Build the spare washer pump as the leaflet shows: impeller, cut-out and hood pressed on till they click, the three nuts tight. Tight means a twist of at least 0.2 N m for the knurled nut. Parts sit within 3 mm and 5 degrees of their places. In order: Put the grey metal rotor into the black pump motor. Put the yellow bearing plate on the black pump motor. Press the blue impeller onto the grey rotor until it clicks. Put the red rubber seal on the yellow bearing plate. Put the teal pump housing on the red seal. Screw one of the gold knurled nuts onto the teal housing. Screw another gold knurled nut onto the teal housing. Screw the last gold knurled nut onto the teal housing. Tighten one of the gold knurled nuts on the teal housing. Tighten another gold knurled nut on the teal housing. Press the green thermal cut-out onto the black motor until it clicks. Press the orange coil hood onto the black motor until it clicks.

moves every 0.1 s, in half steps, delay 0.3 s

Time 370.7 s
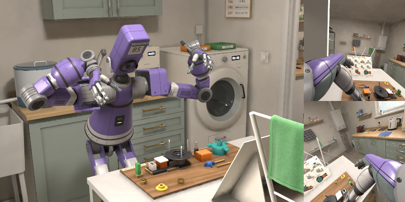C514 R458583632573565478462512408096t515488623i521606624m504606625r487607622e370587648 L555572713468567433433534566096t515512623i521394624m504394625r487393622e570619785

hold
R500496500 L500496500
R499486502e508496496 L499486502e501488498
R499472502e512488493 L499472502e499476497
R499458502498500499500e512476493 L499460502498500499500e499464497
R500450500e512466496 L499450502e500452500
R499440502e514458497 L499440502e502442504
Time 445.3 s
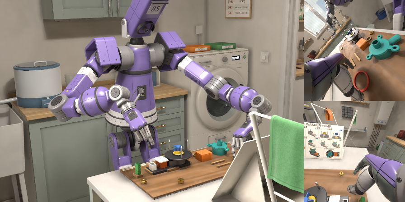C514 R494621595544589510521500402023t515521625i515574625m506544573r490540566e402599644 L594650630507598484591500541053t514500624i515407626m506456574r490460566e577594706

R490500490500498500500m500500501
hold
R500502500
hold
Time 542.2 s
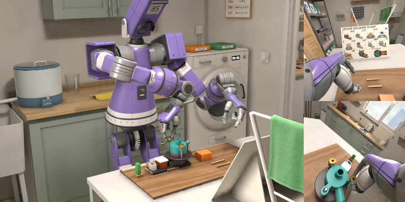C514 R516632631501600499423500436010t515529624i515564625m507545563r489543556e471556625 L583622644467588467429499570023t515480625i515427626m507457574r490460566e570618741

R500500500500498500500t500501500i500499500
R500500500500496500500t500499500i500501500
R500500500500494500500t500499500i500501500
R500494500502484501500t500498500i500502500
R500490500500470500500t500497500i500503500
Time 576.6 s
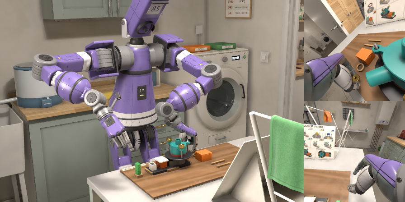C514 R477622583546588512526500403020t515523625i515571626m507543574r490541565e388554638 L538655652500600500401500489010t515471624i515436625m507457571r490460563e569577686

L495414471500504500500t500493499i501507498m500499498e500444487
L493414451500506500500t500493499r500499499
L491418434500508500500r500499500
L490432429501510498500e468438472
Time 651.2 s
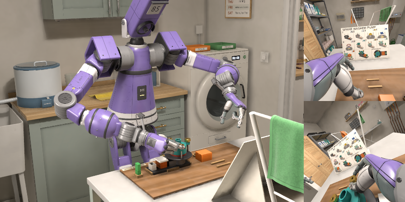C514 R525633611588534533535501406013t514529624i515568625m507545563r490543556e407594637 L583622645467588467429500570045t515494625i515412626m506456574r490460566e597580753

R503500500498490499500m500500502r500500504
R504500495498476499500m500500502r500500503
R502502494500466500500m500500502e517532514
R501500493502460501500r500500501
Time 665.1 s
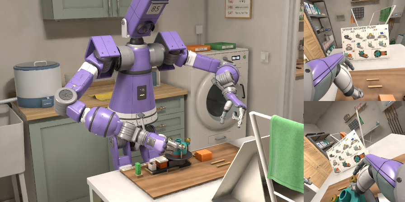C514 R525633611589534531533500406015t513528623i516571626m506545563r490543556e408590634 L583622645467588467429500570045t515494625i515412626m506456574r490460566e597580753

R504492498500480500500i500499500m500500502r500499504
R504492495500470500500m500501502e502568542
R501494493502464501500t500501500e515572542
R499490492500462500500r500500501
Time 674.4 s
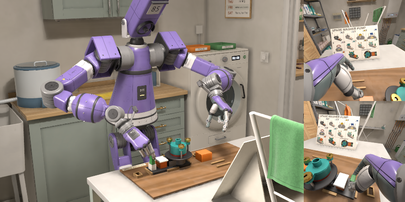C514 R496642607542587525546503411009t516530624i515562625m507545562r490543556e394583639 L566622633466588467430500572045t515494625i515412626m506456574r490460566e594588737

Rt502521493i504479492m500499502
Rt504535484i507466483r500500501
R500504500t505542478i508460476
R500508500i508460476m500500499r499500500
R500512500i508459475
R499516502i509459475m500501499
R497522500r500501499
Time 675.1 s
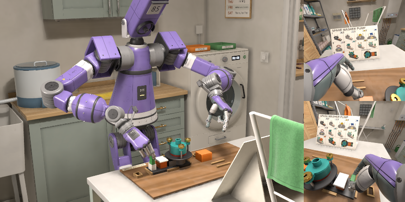C514 R496642607542587525546503411007t516531624i516561625m507544564r490543557e395583639 L565622633466588467430500572045t515494625i515412626m506456574r490460566e594588737

R497524500
R497528500
R497532500
R500528500
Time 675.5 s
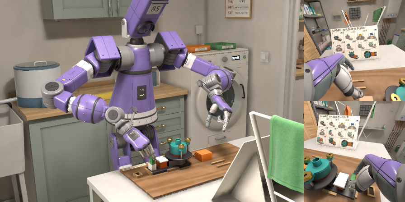C514 R497643607542587525546502411006t517532623i516562625m507545563r489543556e395583639 L565622633466588467430500572045t515494625i515412626m506456574r490460566e593587737

hold
R500524500
hold
hold
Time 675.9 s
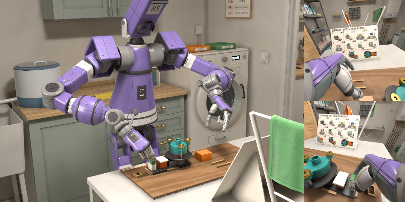C514 R497644607543587525547502412007t517532624i516561625m507545563r489544556e395584639 L565622633466588467430500572045t515494625i515412626m506456574r490460566e593588737

R499518502t503539481i508462479
R499514502t502532486i506468485m500500499
R500506500t501525491i505475490
R500498500t500521493i503478492
R500494500t500518494i503481493
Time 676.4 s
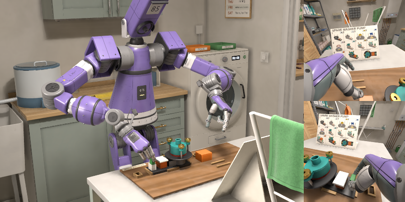C514 R497644607542587525547502412007t517531624i516561625m507545563r489544556e395584639 L565622633466588467430500572045t515494625i515412626m506456574r490460566e593588737

R500492500t501517495i503483494
Rt501515496i503485495m500500501
R500494500500500500500t501514496i502486495
Ri502487496
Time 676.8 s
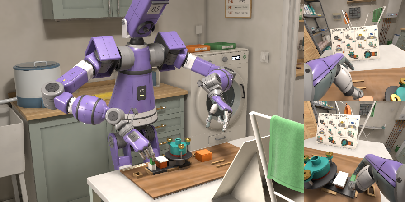C514 R496644607541588525546503411008t516530624i515561625m507545562r489544556e395584639 L566622633466588467430500572045t515494625i515412626m506456574r490460566e594588737

Rt502513496
Ri502488496
hold
hold
R500500500t502512497
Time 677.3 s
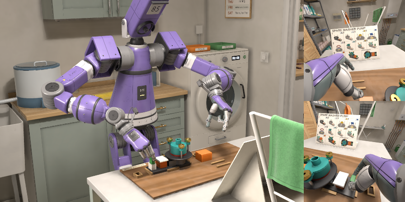C514 R497643607541588525546503411009t516530624i515562625m507545563r489544556e395584639 L566621633466588467430500572045t515494625i515412626m506456574r490460566e594587737

R500502500i502489497
hold
R499502502
R499502502
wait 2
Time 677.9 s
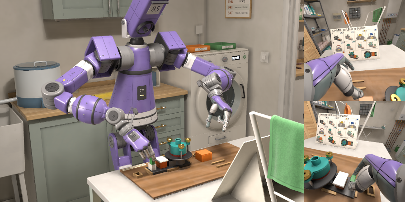C514 R496644607541588525546503411009t516529624i516562625m507545563r489544556e395584639 L565621633466588467430500572045t515494625i515412626m506456574r490460566e594587737

Rt501506498i501494498 L509502505
Rt499500500i500499500 L518500509
Rt500499500i500501500 L536500518
R500500500t500498500i500502500 L552500528500502500500
R500494500t500498500i500502500 L562502534
R502484501t500497500i500502500 L564502532
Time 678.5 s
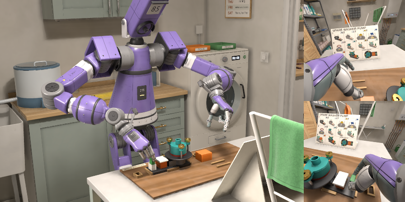C514 R496644607542587525546503411010t516529624i516563626m507545563r489544556e395584639 L567622634466588467430500572045t515494625i515412626m506456574r490460566e594587738

R503458502499498502500t500493500i500508500m500498503r500498504 L550502527
R508436503499494502500t500488500i500513500m500499506r500497506 L535502517
R519422508498484506500t499484500i499517500r501497507 L515500507
R534420514495474509500t499484500i499516500m499500506r500499505 L506500502
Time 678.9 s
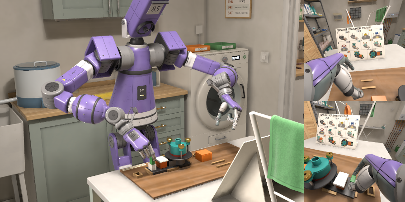C514 R497642607541587525546503411013t516527625i516565626m507545563r489544556e395583639 L578622640466588468431500572045t515494625i515412626m506456574r490460566e596583747

R550440524490462513500m499500506r500500504
R562464531486452514500t500495500
R570486534485448516500r500500502e574504461
R571494536483448515500m500500501
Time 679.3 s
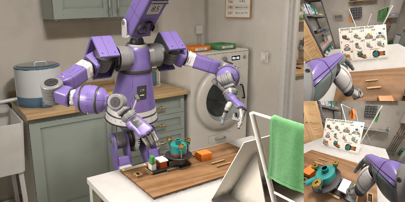C514 R499630608537589526552503415034t515513625i515580626m507544568r490540562e396579636 L583622642466588468431500572045t515494625i515412626m506456574r490460566e597581750

R570498534480448512500
R570500537480446510500
R568498536478446508500
R569498539478446505500
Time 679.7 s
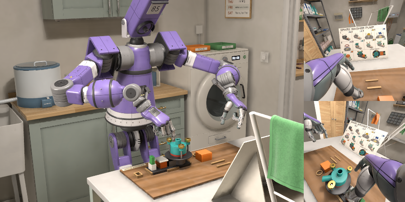C514 R513623615516595526580503440045t515506625i515587626m506544574r490540566e410579628 L583622642466588468431500572045t515494625i515412626m506456574r490460566e596581750

R569500539476446504500
R566500539478448503500
R569498539477446500500
R566500539477446497500
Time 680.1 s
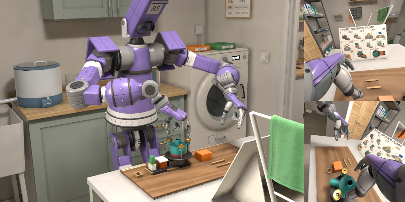C514 R526623623502599515597502474045t515506625i515587626m506544574r490540566e427580624 L583622642466588468431500572045t515494625i515412626m506456574r490460566e596581750

R563500537477448494500e567492499
R558504536479450494500
R552514531483456492500
R541530525488466493500 L500500500
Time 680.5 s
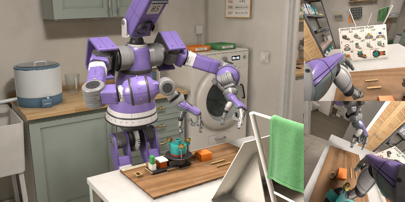C514 R540623630499600498599501512045t515506625i515587626m506544574r490540566e443580623 L583622642466588468431500572045t515494625i515412626m506456574r490460566e596581750

R526552515491478495500
R514568508494488498500
R503574502
R500572500
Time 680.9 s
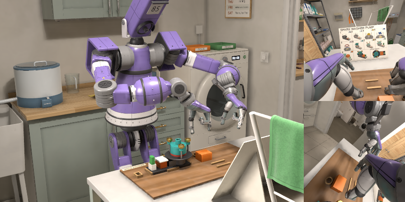C514 R551626636506599487591500542045t515506625i515587626m506544574r490540566e454581624 L583622642466588468431500572045t515494625i515412626m506456574r490460566e597581750

R500554500
R502534501
R500516500
hold
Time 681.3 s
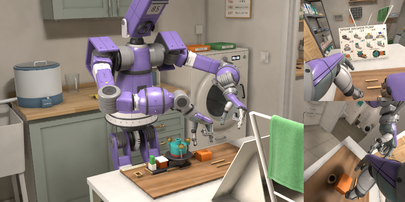C514 R553640637507599485589501546045t515506625i515587626m506544574r490540566e455588627 L583622642466588468431500572045t515494625i515412626m506456574r490460566e597581750

hold
hold
hold
R500502500
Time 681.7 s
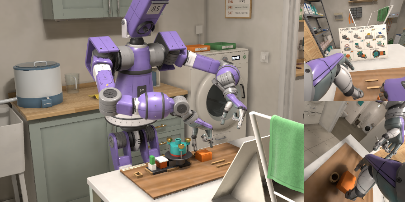C514 R553645637508598484589500546045t515506625i515587626m506544574r490540566e456590628 L583622642466588468431500572045t515494625i515412626m506456574r490460566e597581750

R500506500
R500514500501500498500
R501522498
R501526498
R500528500
R500524500
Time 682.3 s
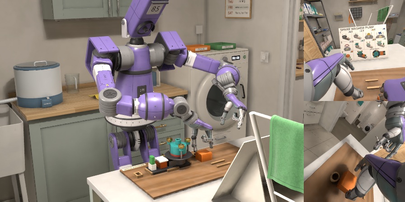C514 R553646637508598485589500546045t515506625i515587626m506544574r490540566e455591629 L583622642466588468431500572045t515494625i515412626m506456574r490460566e596581750

R500516500
hold
R500502500
hold
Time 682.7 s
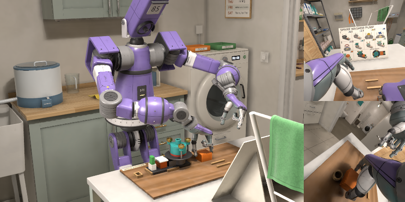C514 R553651637508599485589500546045t515506625i515587626m506544574r490540566e456593630 L583622642466588468431500572045t515494625i515412626m506456574r490460566e597581750

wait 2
Rt500503500i500497500
hold
Rt500503500
Rt500503500i500497500
Rt500503500
Ri500497500
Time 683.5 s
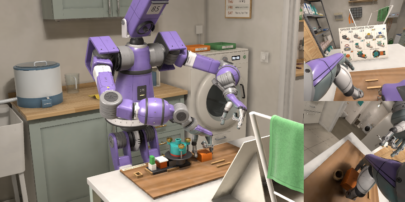C514 R553652637508599485589500546041t515508625i515585626m506544574r490540566e456594630 L583622642466588468431500572045t515494625i515412626m506456574r490460566e597581750

Rt500503500i500497500
Rt500503500i500496500
Rt500503500i500495500
Rt500499500i500500499
Rt501505499i501494499m500500499r500500499
Rt501512498i501488498m500500497r500500497
Rt501518498i502483498
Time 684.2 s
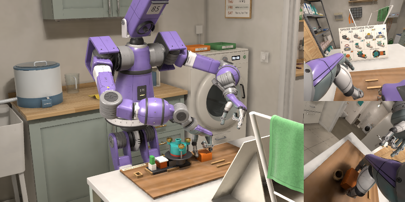C514 R553652637508599485589500546035t515512625i515580626m506544574r490540566e456594630 L583622642466588468431500572045t515494625i515412626m506456574r490460566e597581750

Rm500500497r500500497
R500492500t501519497i502482497m500500497r500500497
R500478500m500500497e499484492
R498456499t501518497m500500497r500500497
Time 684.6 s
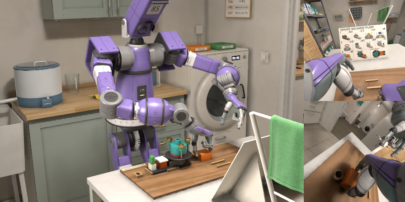C514 R553652637508599485589500546033t515514624i515579625m506544572r490540564e456594630 L583622642466588468431500572045t515494625i515412626m506456574r490460566e597581750

R498434499m500500497r500501497
R494418498500506500500
R487408494500512500500m500500497r500501497
R479408488500522500500
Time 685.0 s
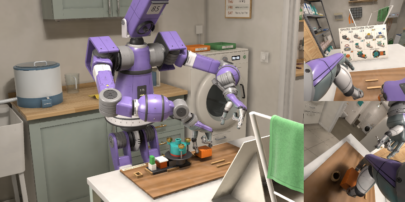C514 R553647637508598485589500546032t515514624i515579625m506544568r490541560e455591629 L583622642466588468431500572045t515494625i515412626m506456574r490460566e596581750

R471412485502528501500m500500497r500501498
R465430483502534501500
R462456480500536500500m500501499r500501499
R462478480500538500500e465486493
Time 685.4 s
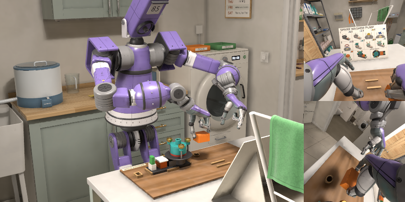C514 R550630635507598484592499539032t515514624i515579625m506544565r490542557e452584625 L583622642466588468431500572045t515494625i515412626m506456574r490460566e596581750

R462492480500538500500
R462498480500538500500
R462502480502538501500
R460500479502538501500
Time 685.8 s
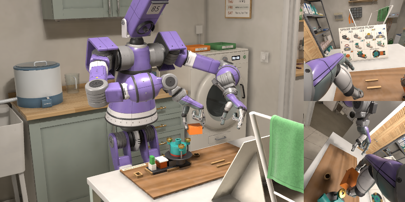C514 R542620631503598483599499511033t515514624i515579625m506545563r490543555e444579622 L583622642466588468431500572045t515494625i515412626m506456574r490460566e596581750

R462498480499536502500
R460500479499538502500
R462500480500538500500
R463500479500538500500
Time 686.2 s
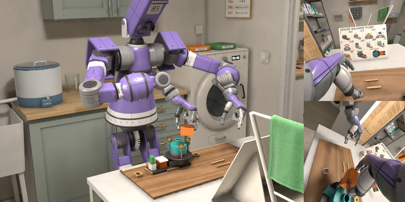C514 R533620627498599483599499484033t515514624i515579625m506545563r490543555e438580622 L583622642466588468431500572045t515494625i515412626m506456574r490460566e596581750

R462500480500538500500
R460502479499538502500
R460500479499538502500
R462504480500538500500e487498500
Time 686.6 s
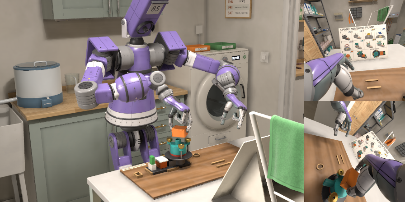C514 R526619623494599484591499458033t515514624i515579625m506545563r490543555e434581623 L583622642466588468431500572045t515494625i515412626m506456574r490460566e596581750

R462510480500538500500
R460528479502538501500
R462546477500538503500
R463562479499536502500
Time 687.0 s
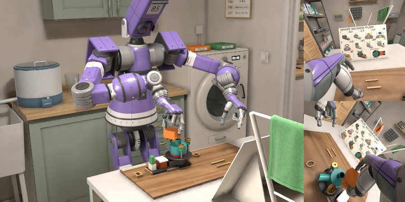C514 R517620619490599487576499435033t515514624i515579625m506545563r490543555e430581624 L583622642466588468431500572045t515494625i515412626m506456574r490460566e596581750

R468568482499530502500
R474562487500524500500
R483544492500516500500
R491524495500510500500
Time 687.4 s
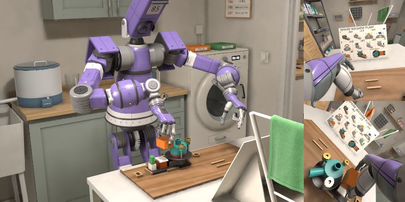C514 R510630614486599490557500418033t515514624i515579625m506545563r490543555e428585625 L583622642466588468431500572045t515494625i515412626m506456574r490460566e597581750

hold
hold
R500500500
hold
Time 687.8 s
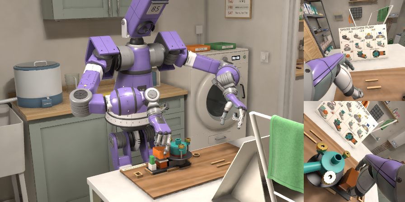C514 R506638613485599492548500412033t515514624i515579625m506545563r490543555e426590628 L583622642466588468431500572045t515494625i515412626m506456574r490460566e597581750

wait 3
R500502500
R500504500499500502500
R500506500
R500508500500500503500
R501510498
R500510500
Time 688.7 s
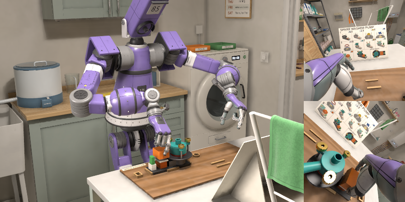C514 R506638613485598492548500412033t515514624i515579625m506545563r490543555e426590628 L583622642466588468431500572045t515494625i515412626m506456574r490460566e597581750

R500512500
R500516500
R502522501e502504501
R502526501e503504502
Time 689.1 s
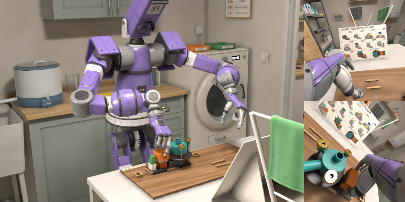C514 R506640613483598492548501412033t515514624i515579625m506545563r490543555e427591628 L583622642466588468431500572045t515494625i515412626m506456574r490460566e597581750

R500524500
R500520500
R500514500
R500508500
